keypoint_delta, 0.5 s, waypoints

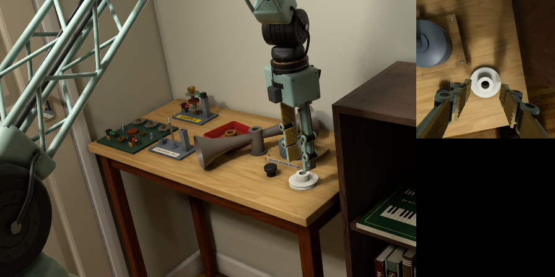R 116 714 1355, 0 100 0, 44 0 -90, 60. Camera 794, -7 42 91, 99 17 0

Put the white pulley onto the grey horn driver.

R501539501501501500501501500
